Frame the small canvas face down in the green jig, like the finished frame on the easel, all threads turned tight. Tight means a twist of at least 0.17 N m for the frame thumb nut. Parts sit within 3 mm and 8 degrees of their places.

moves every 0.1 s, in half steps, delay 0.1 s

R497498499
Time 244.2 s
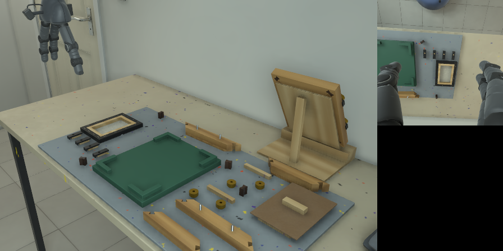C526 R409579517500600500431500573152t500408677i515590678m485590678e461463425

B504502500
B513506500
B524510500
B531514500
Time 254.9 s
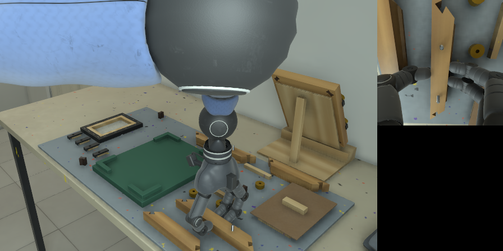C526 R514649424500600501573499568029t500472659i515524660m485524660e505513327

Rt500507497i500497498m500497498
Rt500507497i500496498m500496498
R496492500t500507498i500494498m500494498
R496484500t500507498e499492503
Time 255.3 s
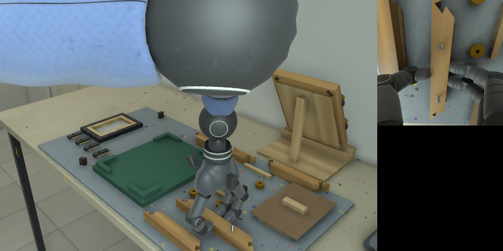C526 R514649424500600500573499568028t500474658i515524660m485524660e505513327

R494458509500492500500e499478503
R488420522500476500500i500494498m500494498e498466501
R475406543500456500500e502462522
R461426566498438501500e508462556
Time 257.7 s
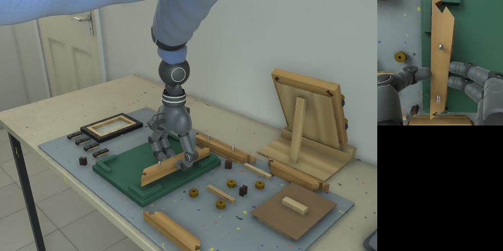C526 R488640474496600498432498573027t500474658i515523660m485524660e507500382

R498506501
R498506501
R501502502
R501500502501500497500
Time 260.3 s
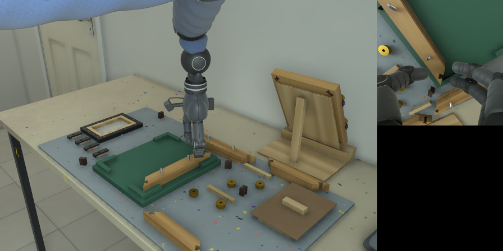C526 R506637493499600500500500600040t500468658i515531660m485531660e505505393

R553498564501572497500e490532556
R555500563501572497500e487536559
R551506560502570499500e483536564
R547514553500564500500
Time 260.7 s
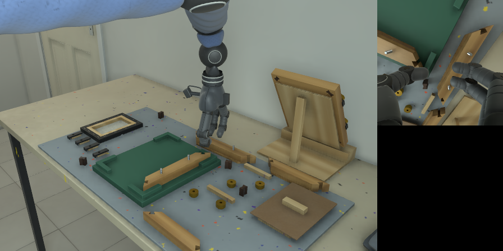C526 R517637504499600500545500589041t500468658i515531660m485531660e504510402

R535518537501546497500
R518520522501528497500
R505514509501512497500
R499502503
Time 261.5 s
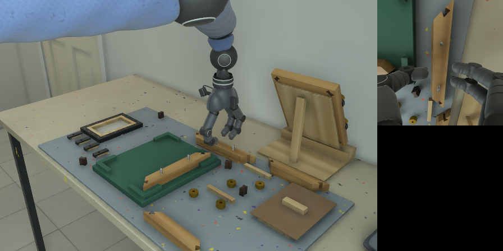C526 R523642512500600500570500572040t500468658i515531660m485531660e501517412

R493514504
R497522502
R497524499
R497518499502500499500
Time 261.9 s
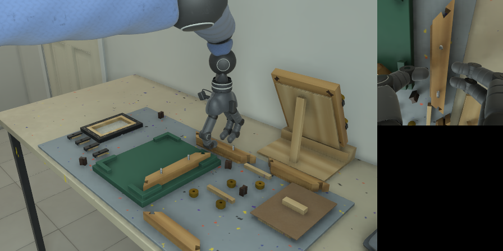C526 R523647512500600500570500572039t500468658i515530660m485530660e500520413

R497510499
hold
hold
hold
R497484499t500501501
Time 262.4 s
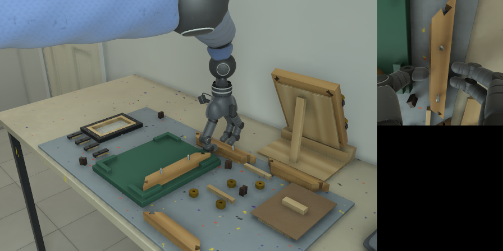C526 R523648512500600500570500572039t500469658i515530660m485530660e500521413

R497470499
R497462499
R496464500e499482503
R497474502
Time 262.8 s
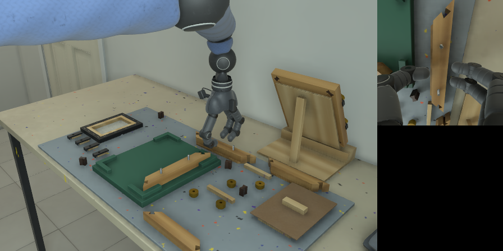C526 R523643512500600501570499572038t500470659i515530660m485530660e501519411

hold
hold
R499498498
hold
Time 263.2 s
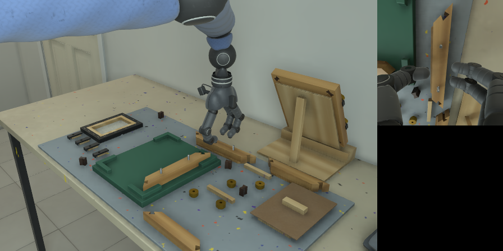C526 R523641512500600500570499572038t500470659i515530660m485530660e501516412

hold
hold
R497496499
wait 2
R505498492
R511504487
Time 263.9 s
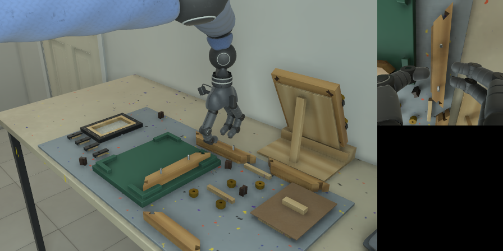C526 R523641512500600500570499572038t500470659i515530660m485530660e501516411

R507516489
R501528497
R497528499
R496522500
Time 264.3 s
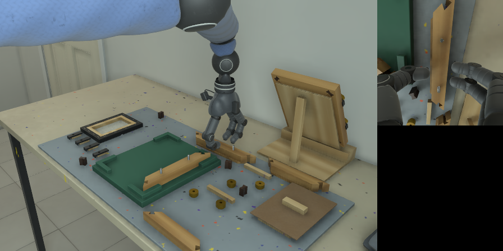C526 R525647510500600500570500572038t500470659i515530660m485530660e501520411

hold
R496500500
R497496499
hold
Rt500504500i500496500m500496500
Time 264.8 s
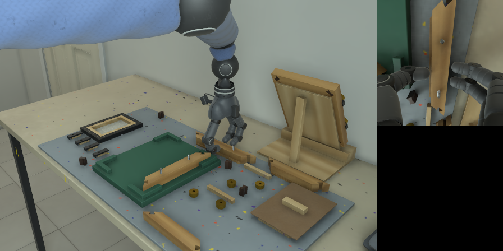C526 R525648510500600501570499572038t500470659i515530660m485530660e501521411

Ri500495500m500495500
Rt500504499i500495500m500495500
Rt500503499i500495500m500495500
Rt500498500i500499500m500499500
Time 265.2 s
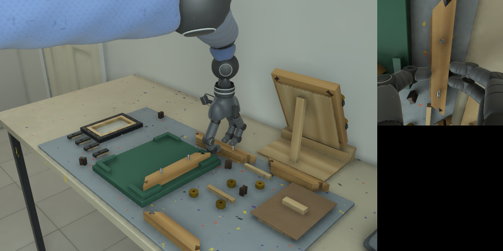C526 R525648510500600501570499572029t500473659i515525660m485525661e501521411

Rt500500499i500499499m500498499
Rt500504497i500497498m500497498
Rt500507497i500495498m500495498
hold
R497488499t500507498i500494498m500494498
R494476499500496500500
R478444499500482500500m500494498e501462497
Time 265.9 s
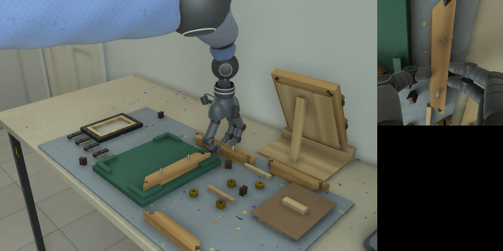C526 R525647510500600501570499572026t500475658i515523659m485523660e501520410

R458418497500466500500t500507497i500494498m500494498
R429420494500448500500
R404448489499436503500
R395474489499430503500e498470497
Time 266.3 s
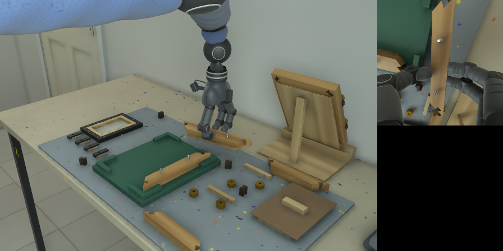C526 R514634509500600501546499589025t500475659i515522659m485522659e502508406

R394490492499428503500e494472506
R392498491499426503500
R392498491498426504500
R393496490498428504500
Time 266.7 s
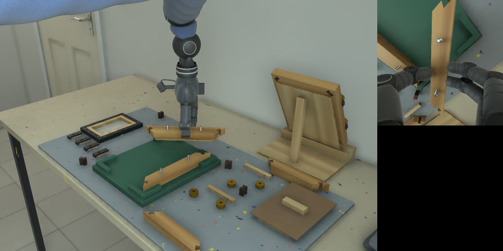C526 R492632507499600500494499600025t500475659i515522659m485522659e501502407

R393500490499428503500e488482526
R395510489499430503500
R404516493497436502500
R433524494497456502500
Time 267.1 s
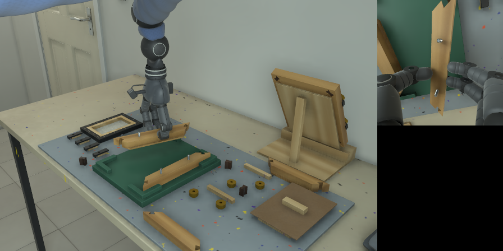C526 R470634505498600499445500584025t500475659i515522659m485522659e498499413

R463526497498474501500
R486518497
R494504499501498502500
hold
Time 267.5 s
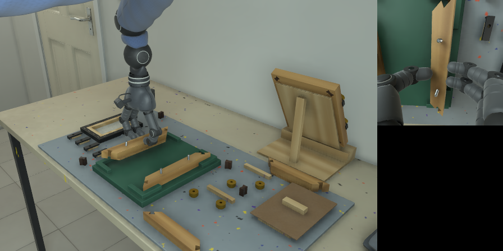C526 R463638504498600497431501573025t500475659i515522659m485522659e497501416

hold
hold
hold
R498498501
hold
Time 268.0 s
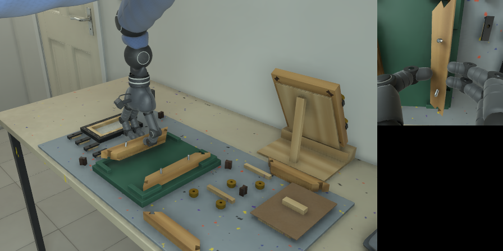C526 R463638504497600497432500573025t500475659i515522659m485522659e498501416

hold
hold
R497496502495498496500
R497496502488498488500e474488553
R495498503483498484500
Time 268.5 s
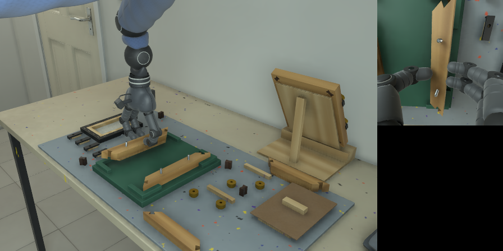C526 R463638504499600495431503572025t500474659i515522659m485522659e495500420

R494498501480498482500
R496500500484498486500
R497502502
R499504498498500497500
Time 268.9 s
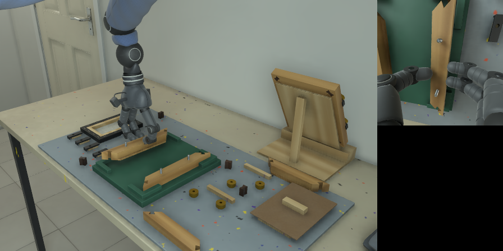C526 R463639504509598484431518570025t500475659i515522659m485522659e489498431

R499506498
R498504501
R499502506
R500502504
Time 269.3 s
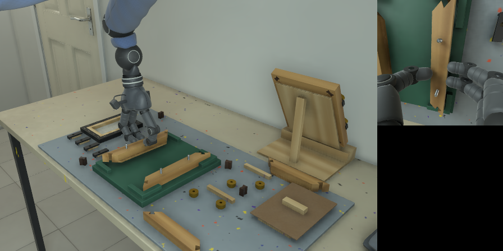C526 R463640504510598483431519570025t500475659i515522659m485522659e489499432

R499504503501500497500t500508495i500495499m500495499
R498506501502500496500
R496506500504500495500
R496506500
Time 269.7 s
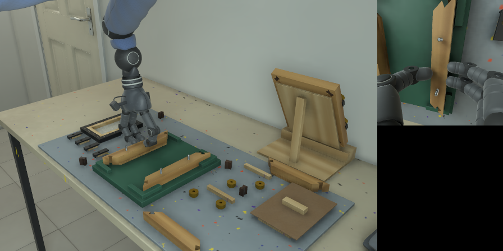C526 R463642505512598484432519571025t500475659i515522660m485522660e489500433

R494504501502500499500
R494502501502500499500
R496502500
hold
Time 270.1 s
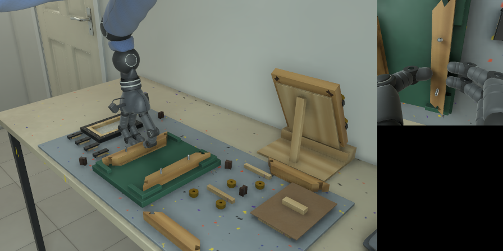C526 R463643505513598486432519571025t500474659i515522660m485522660e489501433

hold
R497504499t500504498i500497499m500497499
R497506499t500500501i500499500m500499500
R497504499t500499500i500502500m500502500
R497500499t500497500i500503500m500503500
R497494499t500496500i500505500m500505500e498494501
R498482497500498500500t500492500i500508500m500509500
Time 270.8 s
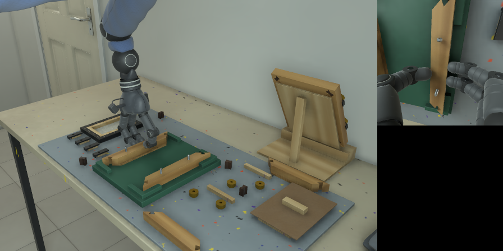C526 R463643505513598486432519571029t500472658i515524660m485524660e489500433

R501458483501490502500t500494500i500507500
R508442463501480502500t500497500
R521450426504464502500
R529472398503452505500e545464386
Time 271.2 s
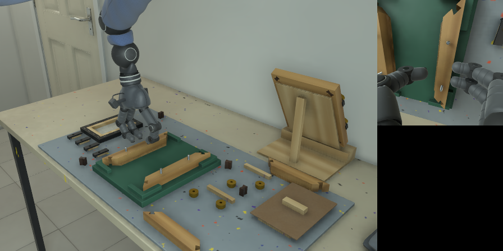C526 R464636502513598487427518566043t500466658i515531660m485532660e491494428

R536488382501446506500e547474370
R536492382501442506500e543482363
R534498383501442506500e539490357
R534498383500444507500e532494354
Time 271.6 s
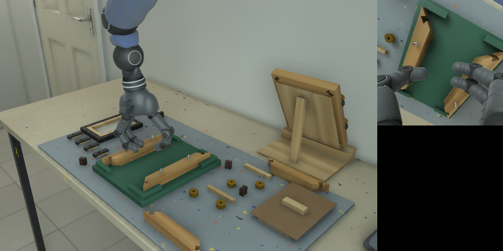C526 R472632475513599496405513528043t500466658i515531660m485532660e502487393

R534498383500444507500e525500349
R535496385500442507500e516502347
R536498382500442507500e508508348
R537498384497444507500e501512352
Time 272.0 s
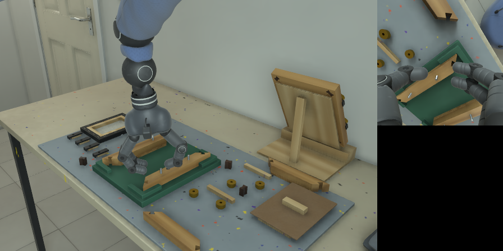C526 R480632451508600501401508487043t500466658i515531660m485532660e505486361

R535500385497444507500e492514357
R534504388497444507500e486524363
R530520395496446505500e488558369
R526536409495452503500e490590384
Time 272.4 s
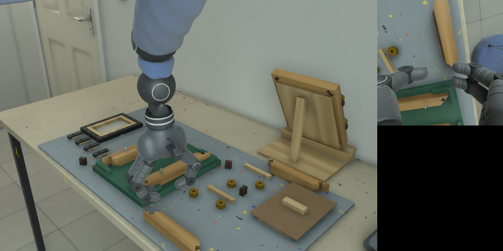C526 R488633426502600502415503448043t500466658i515531660m485532660e503492331

R517542440497468502500e493588420
R509536473498484501500e498564462
R500522493e501534490
Re501512497
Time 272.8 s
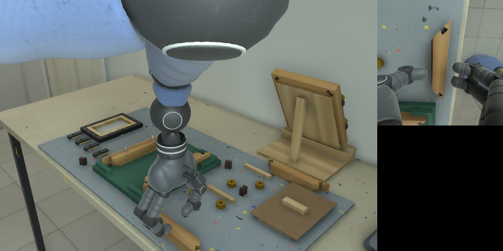C526 R491642415500600501427500432043t500466658i515531660m485532660e502506320

R497496502499500498500
hold
R497500499
R497514502e502524499
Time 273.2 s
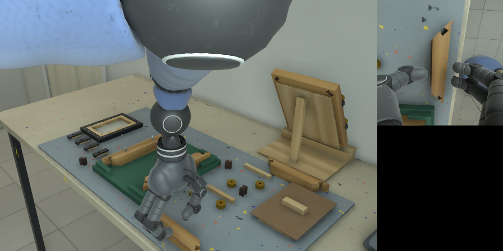C526 R491642415500600500427500432043t500466658i515531660m485532660e502506320

R496526505499502498500e504540500
R495528503e503542498
R497522502e501532494
R497510499500500500500e500518496
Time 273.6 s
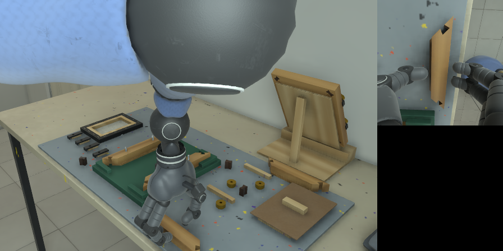C526 R491647416501600499426500432043t500466658i515531660m485532660e503511321

Re499508494
hold
hold
Rt500506500i500496500m500496500
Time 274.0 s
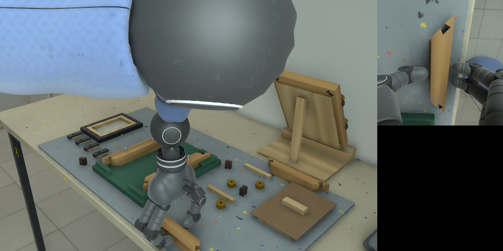C526 R491649416500600499426500432043t500466658i515531660m485532660e503514321

Rm500495500
Rt500505500i500496500m500495500
Rt500503500i500496500m500495500
Ri500496500m500495500
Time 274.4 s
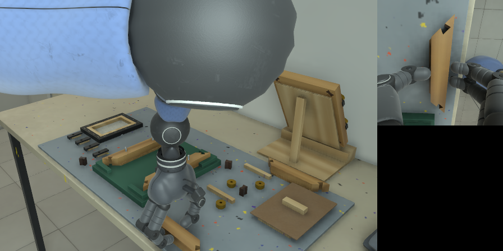C526 R491649416500600499426500432034t500472658i515528660m485528660e503514321

Rt500502500i500496500m500495500
Rt500498500i500496500m500500499
Rt500500499i500499500m500499499
Rt500504498i500498499m500497498
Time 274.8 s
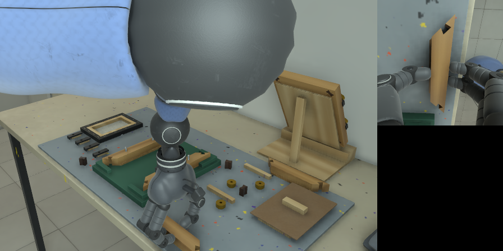C526 R491649416500600499426500432030t500472659i515524660m485524660e503514321

Rt500507497i500497498m500494498
Ri500496498
R498492501t500507498i500495498m500494498
R497478502m500494498
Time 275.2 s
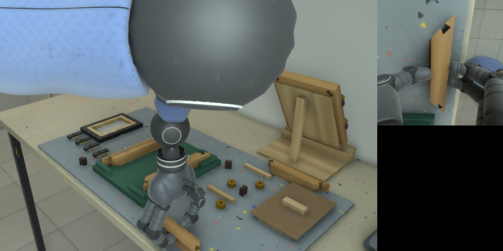C526 R491649416500600499426500432028t500473658i515524659m485523659e503513321

R489446509
R482420520i500494498m500493498
R464416548499500498500e508462540
R446434573e517460586
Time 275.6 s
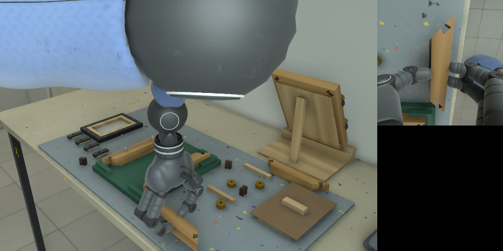C526 R489637419501600500426500432027t500474658i515523659m485523660e503508323

R435460594496498498500e524468619
R431482598e521482630
R427494599497500499500e516490633
R426496597499500498500e509494633
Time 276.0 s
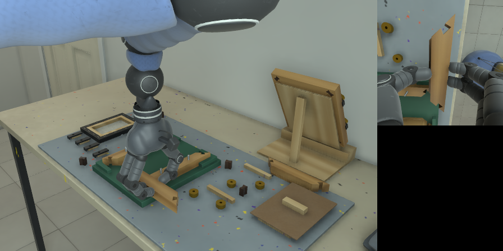C526 R477630436502600498427500432027t500474658i515523660m485523660e507503343

R426498597e502498633
R427502596499500498500e495502634
R433518590e493514622
R442534578e489526605
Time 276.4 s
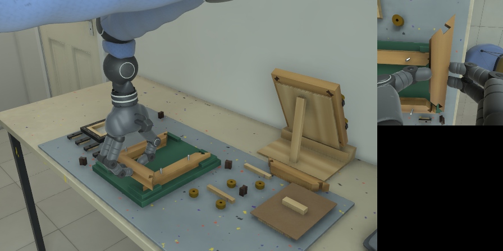C526 R461631459504600496427500432027t500474658i515523660m485523660e507502381

R464536548500498500500
R484530519
R495516503
hold
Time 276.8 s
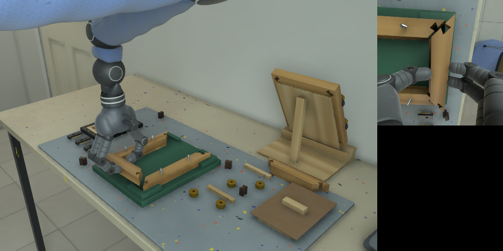C526 R454638468504600495427500432027t500474658i515523660m485523660e506506391

R497498499
hold
hold
R500496504500502500500
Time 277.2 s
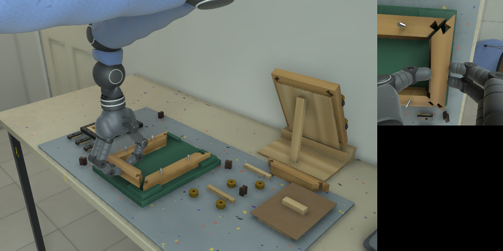C526 R454639468504600496427500432027t500474658i515523660m485523660e506507391

R504496507501502502500
R505496509501502502500
R504498507501502502500
R504500507
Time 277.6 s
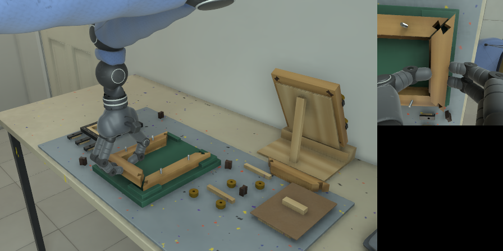C526 R455639469503600496426500432027t500474658i515523660m485523660e506507390

R502504503500502500500
R498504501
R498506501
R497506502
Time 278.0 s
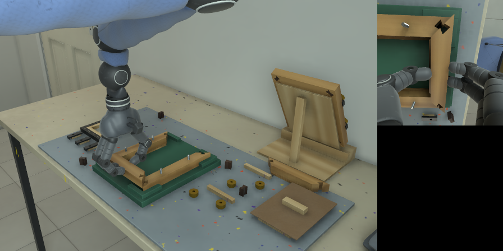C526 R456640470502600496426499433027t500474658i515523660m485523660e506508390

R495504503500496500500
R493502504500494500500
R495504503500496500500
R497506502503498501500
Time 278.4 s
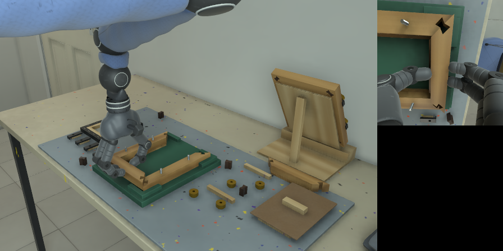C526 R456642470502600497428499431027t500474658i515523660m485523660e506509391

R497508499505500504500
R497508499505502504500
R497506499504502502500
R497502499
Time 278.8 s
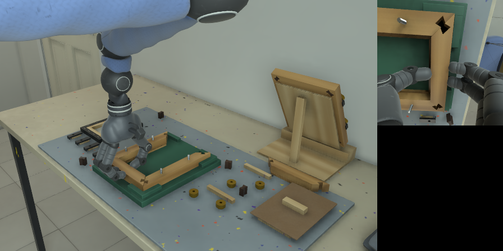C526 R456644470499600500427499431027t500474658i515523660m485523660e507511387

R496500500
R496500500500500500500
hold
hold
Rt500503499i500498499m500496499
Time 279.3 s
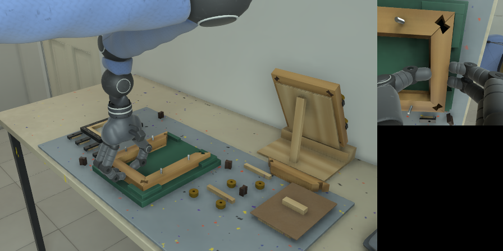C526 R456644470499600500427499431027t500474658i515523659m485523660e507512387

R497502499t500500501i500499500m500499500
Rt500499500i500501500m500501500
R497498499t500497500i500503500m500503500
R497490499t500496500i500504500m500504500
R500480500t500494500i500507500m500508500
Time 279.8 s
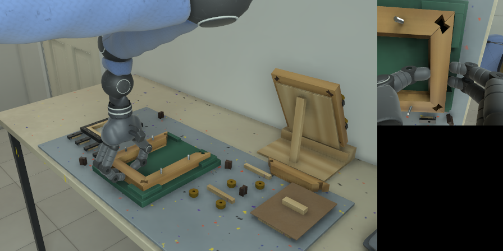C526 R456644470499600500427499431033t500470659i515526660m485526660e507512387

R514460496t500496500m500506500
R535446492t500498500e504464460
R571454489e504468446
R602472487502500499500e507482430
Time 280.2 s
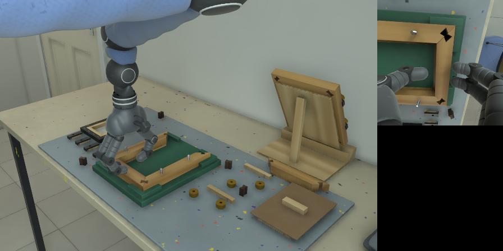C526 R464635469499600500427500431043t500466659i515531660m485532660e508505379

R618488482e505492431
R621494480501500497500
R621496480
R620494481
